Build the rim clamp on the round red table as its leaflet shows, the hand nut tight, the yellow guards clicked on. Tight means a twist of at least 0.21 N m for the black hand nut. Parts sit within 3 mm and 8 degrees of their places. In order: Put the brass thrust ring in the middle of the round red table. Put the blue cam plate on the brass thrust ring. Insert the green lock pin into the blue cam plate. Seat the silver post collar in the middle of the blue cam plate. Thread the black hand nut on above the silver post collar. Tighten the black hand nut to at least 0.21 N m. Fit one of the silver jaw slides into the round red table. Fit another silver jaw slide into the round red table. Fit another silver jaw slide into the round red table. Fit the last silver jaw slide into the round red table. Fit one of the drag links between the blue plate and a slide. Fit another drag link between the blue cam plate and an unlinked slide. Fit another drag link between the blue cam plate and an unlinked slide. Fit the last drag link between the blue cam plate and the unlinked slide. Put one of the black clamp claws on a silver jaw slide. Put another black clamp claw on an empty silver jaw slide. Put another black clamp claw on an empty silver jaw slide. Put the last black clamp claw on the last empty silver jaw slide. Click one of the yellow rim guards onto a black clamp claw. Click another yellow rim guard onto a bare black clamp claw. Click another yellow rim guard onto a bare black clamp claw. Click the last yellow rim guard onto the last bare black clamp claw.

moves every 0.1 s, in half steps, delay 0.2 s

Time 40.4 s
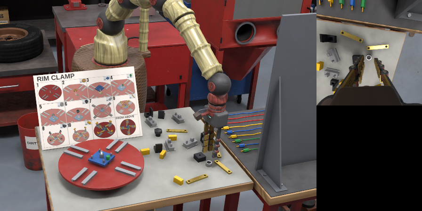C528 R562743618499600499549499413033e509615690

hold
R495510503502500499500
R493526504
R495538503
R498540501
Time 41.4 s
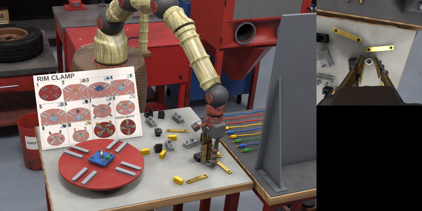C528 R561755618500600500549500413033e510622687

R497496502500500500480
hold
hold
hold
hold
hold
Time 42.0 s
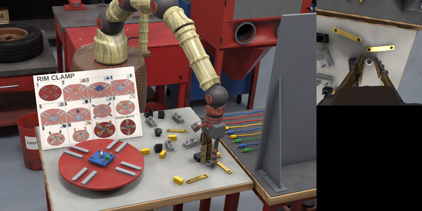C528 R561755618500600500549500413031e510622687

hold
hold
hold
R498496501
hold
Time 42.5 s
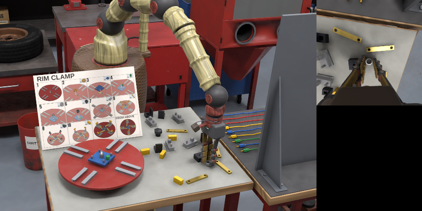C528 R561755618500600500549500413022e510622687

hold
R493476500
R483452499500502500500
R457434493500504500500
R426432490502504499500
R402438484502506499500
R388452481501506502500
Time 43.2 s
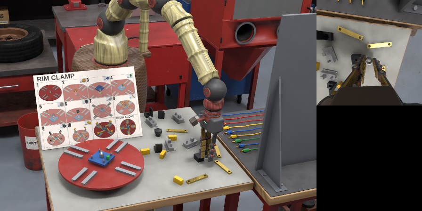C528 R557747617500600499548499412022e507616688

R383464480501506502500
R382470478501506502500
R382474478501508502500
R380478479501508502500
R378478480499506503500
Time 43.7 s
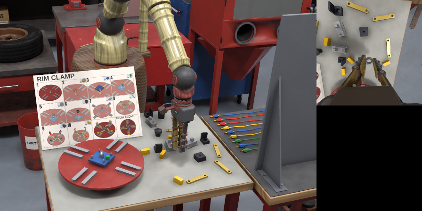C528 R528735612501600500543499410022e490602689

R380478479498506501500
R380478479500508500500
R379478478501508502500
R380480479501506502500
R383480480499506503500
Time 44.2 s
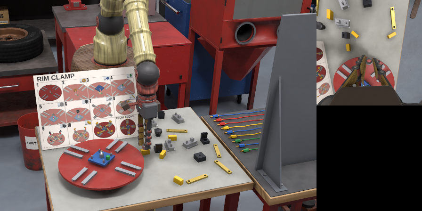C528 R495729606501600499537499407022e473596688

R387482482
R398488484499504503500
R426500487
R457510493500502500500
R482510498
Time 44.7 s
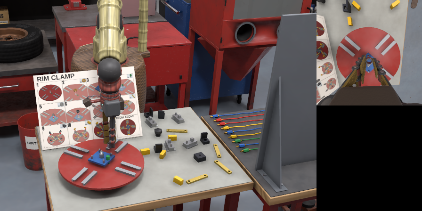C528 R464726601501600500532500405022e457595687

hold
hold
hold
hold
hold
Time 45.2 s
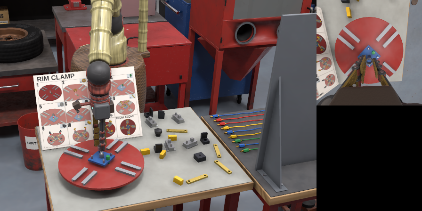C528 R458728599501600500531500405022e455596685

R502496503
R503496505
hold
hold
hold
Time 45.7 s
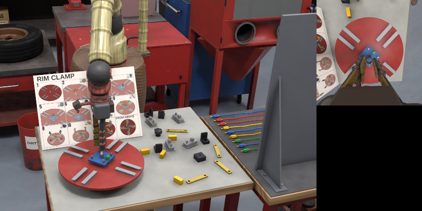C528 R458728600501600500531500405022e455596685

R501508502499500503500
R503520501
R504526502
R501524502498500501500
R501524504
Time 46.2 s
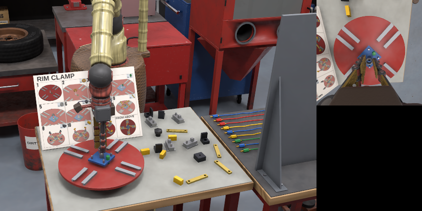C528 R459731600500600500531500405022e455598684

R501520504
R502512503
Re502502489
hold
hold
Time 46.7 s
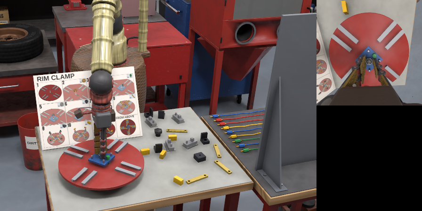C528 R459737600499600500531500405022e456601682

R499498503500500500510
R499498503500500500508
hold
hold
hold
hold
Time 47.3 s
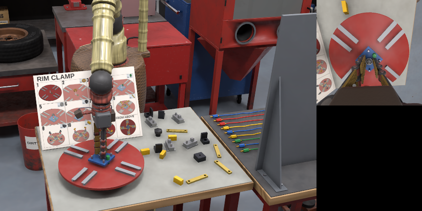C528 R459737600499600500531500405026e455600682

R502494503
hold
hold
hold
R501474504
R506454508500500500516
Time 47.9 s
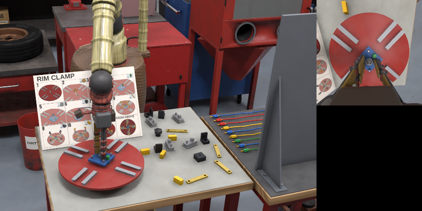C528 R459737600499600500531500405030e456600682

R519446528498496501500
R538458554500492500500
R557474578500490500500
R570490593500488500500
R572504601500486500500
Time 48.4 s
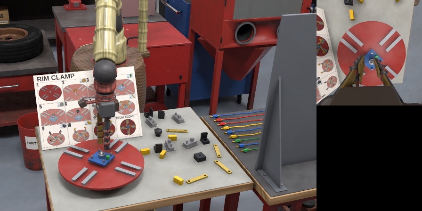C528 R463728605499600499534499406034e457592689

R572510601502484499500
R571514599502484499500
R571512599502486499500
R571512599502486499500
R570514600502484499500
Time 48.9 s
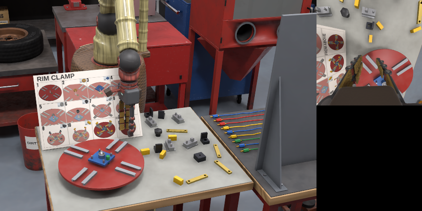C528 R483729631499600498546499411046e467583703

R571516599502484499500
R570518597503486498500
R566526591503488498500
R556534580502490499500
R536538553501492497500
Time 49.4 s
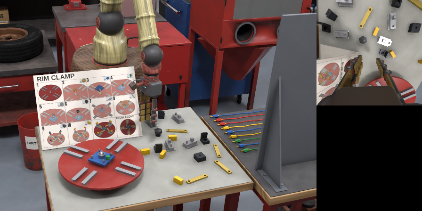C528 R503734658499600498558499419046e476580715

R518534527501494497500
R504520509
R499504503
hold
hold
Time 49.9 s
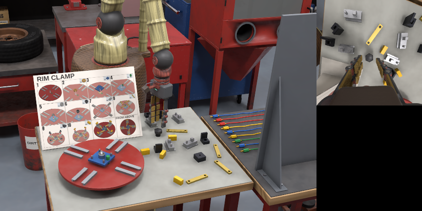C528 R512743671499600498563499423046e484583717

hold
hold
R497498499
R494498499
hold
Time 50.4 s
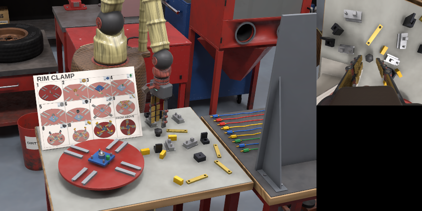C528 R512743671500600499563499423046e484583716

hold
hold
R498516501502500499500
R497536499
R497542499
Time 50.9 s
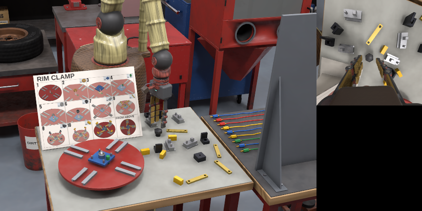C528 R512743671500600499563499423047e483583716

R499534498
R497518502
hold
hold
R498496501500500500474
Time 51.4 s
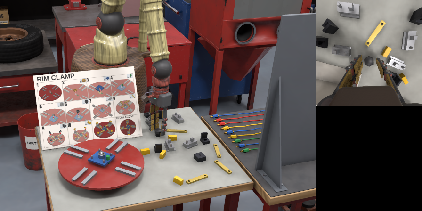C528 R512752670500600500563500423046e487589710

hold
hold
hold
hold
hold
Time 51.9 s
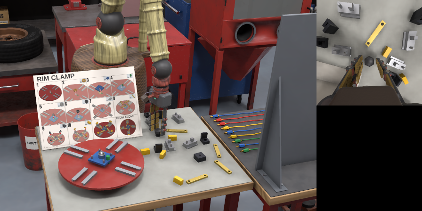C528 R512752670500600500563500423042e487589711

hold
hold
hold
hold
R493478497499498498500
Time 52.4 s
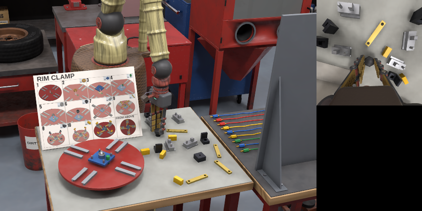C528 R512752670500600500563500423030e487589711

R487456487499494498500
R469442465500492500500
R452440443501488502500
R440446422501486502500
R433452410500484500500
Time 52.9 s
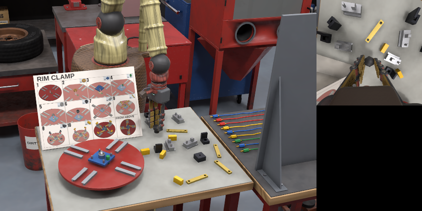C528 R509745667501600499566499425030e482585713

R430460407500482500500
R429462408498482501500
R428466411499482503500
R429464408498482501500
R429466408498482501500
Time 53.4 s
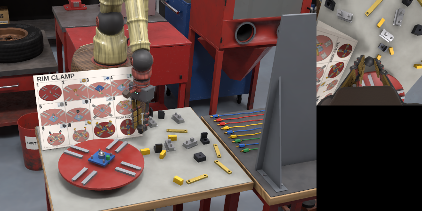C528 R491733643501600500577499436030e470583707

R429464408497482502500
R429466408497482502500
R430468410498484501500
R435480414498486501500
R442492424498488501500
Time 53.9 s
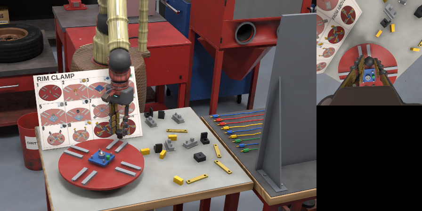C528 R472724618501600500587499450030e461586697

R458510449498490501500
R478520474498494501500
R493516493
hold
R503496505
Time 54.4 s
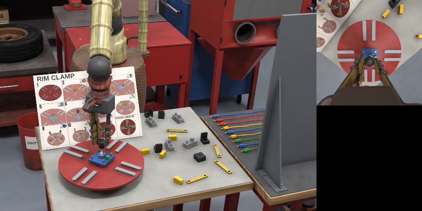C528 R458725600501600500591500459030e455594687

hold
hold
hold
R502496503
R503496505
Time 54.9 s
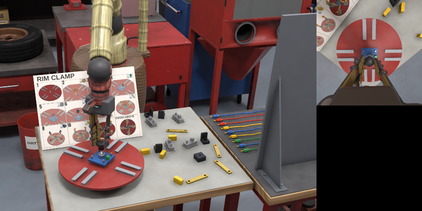C528 R458725600500600500591500460030e455595686

hold
hold
hold
R501504502
R501514502498500501500
R502516503
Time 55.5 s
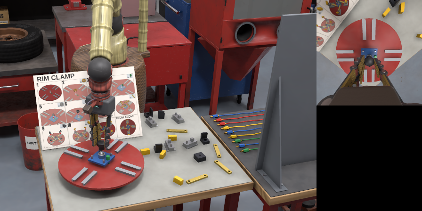C528 R458725600500600500591500459030e455594686

R502512503
R501504504
R502500503
hold
hold
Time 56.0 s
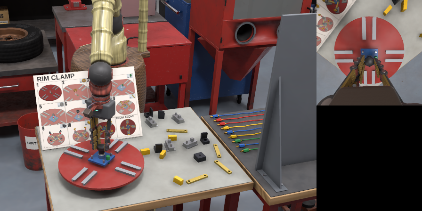C528 R458729600500600499591500460030e455596685

R502500503500548500504
R502500503500596500500
R502500503499612498500
R502500503499612498500
R501500502499614498500
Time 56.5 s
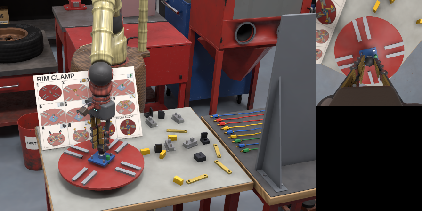C528 R458729600499600499572500431030e455596685

R501500502499614498500
R501500502499614498500
R501500502499614498500
R499500503499614498500
R499500503499614498500
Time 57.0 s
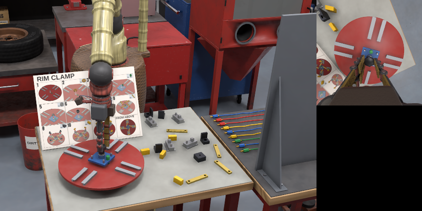C528 R459729600499600499474499403030e455597685

R499500503499614498500
R501500504499614498500
R501500504499616498500
R501500504499616498500
R501500504499614498500
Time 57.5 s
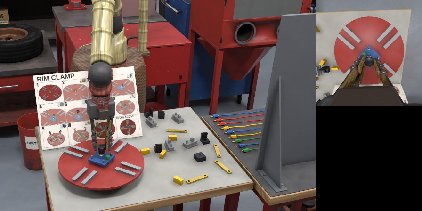C528 R458729600500600499403499476030e455597685

R501500504499614498500
R501500504499614498500
R501500504499614498500
R501500504499614498500
R501500504499614498500
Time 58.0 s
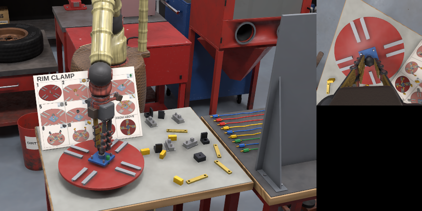C528 R458729600499600499433500574030e455597685

R501500504499614498500
R502500506499614498500
R502500506499614498500
R502500503499614498500
R502500503500614500500
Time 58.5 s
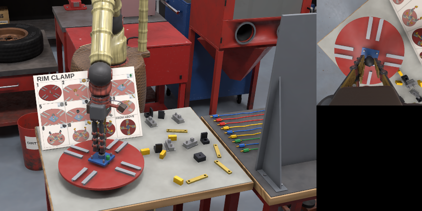C528 R458729600500600499533501594030e455597685

R502500503500606500512
R502500503500568500500
hold
hold
hold
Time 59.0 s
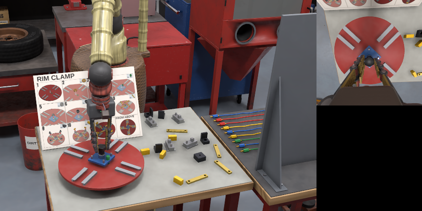C528 R458729600499600499595501530030e455597685

hold
hold
hold
hold
R499496503500452500500
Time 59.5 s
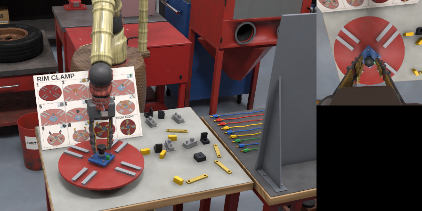C528 R458730600499600499596501529042e455597685

R499496503500404500500
R499496503500388500500
R499496503500386500500
R499496503500384500500
R499496503500384500500
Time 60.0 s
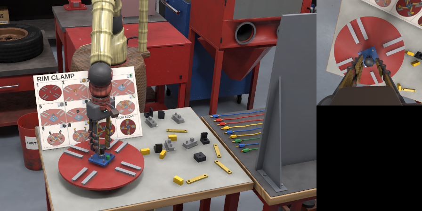C528 R458730600500600500565501576042e455597685

R501496502500386500500
R501496502498386501500
R501496502498386501500
R502496503500386500500
R502496503500386500500
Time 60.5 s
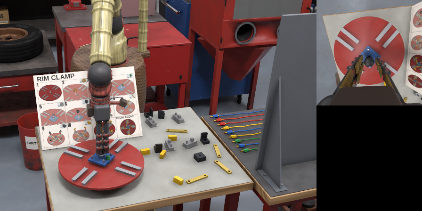C528 R458730600500600499462501593042e455597685

R501496502500386500500
R499496503500386500500
R499496503500384500500
R502496503498384501500
R502496503498386501500
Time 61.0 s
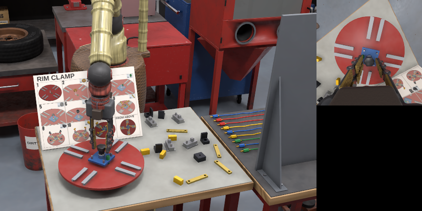C528 R458729600500600499400500510042e455597685

R502496503498386501500
R502496503498386501500
R502496503501386502500
R501496504501386502500
R499498503498386501500
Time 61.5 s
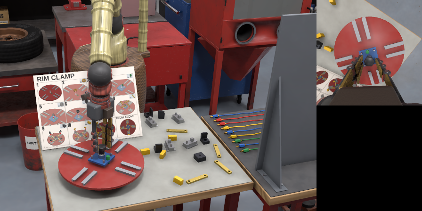C528 R458729600500600499446499416042e455597685

R501496502498386501500
R501496504500384500500
R501496504500392500482
R501496504500434500500
R502496503500478500500
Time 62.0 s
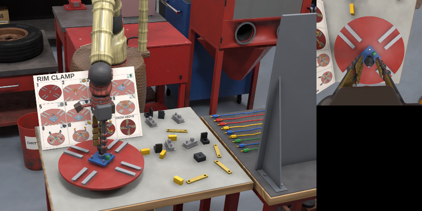C528 R458729600500600500550500413042e455597685

hold
R501496502
hold
hold
hold
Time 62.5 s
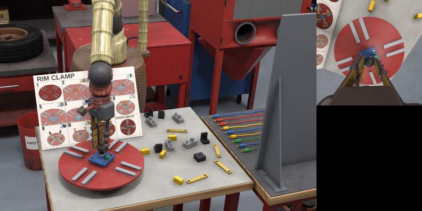C528 R459729600500600500573500431031e455597685

R499496503500500500493
R499496503500500500504
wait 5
R499496503500548500500
R499496503500598500500
R499496503500614500500
R499496503500616500500
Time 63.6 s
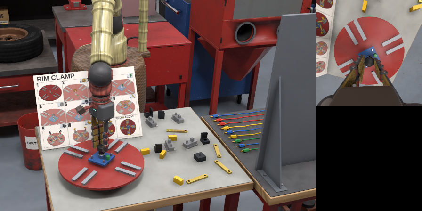C528 R459729600500600500554500416030e455597685

R499496503500616500500
R498496504500616500500
R498496504500616500500
R498496504500616500500
R498496504500616500500
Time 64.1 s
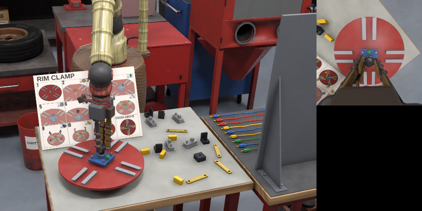C528 R459729600500600499450499413030e455597685

R499496506500616500500
R499496506499616498500
R499496506499616498500
R499496506500616500500
R499496506502616499500
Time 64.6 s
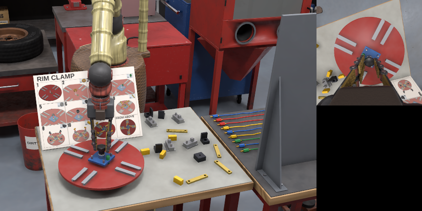C528 R458729599500600499400500504030e455597685

R500496507502616499500
R500496507500616500500
R500496507499616498500
R502496506501618497500
R502496506499618498500
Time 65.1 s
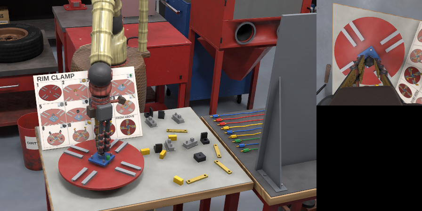C528 R458729600499600499458501591030e455597685

R502496506500616500500
R502496506500614500500
R502496506500614500500
R502496503501616497500
R502496503499608498512
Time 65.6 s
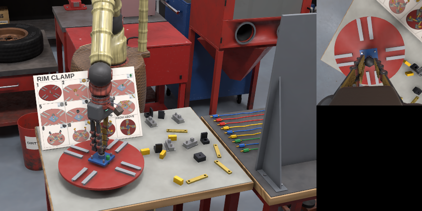C528 R458730600499600499561501579030e455597685

R502496503500566500500
R502496503502522499500
hold
R501496504500500500500
hold
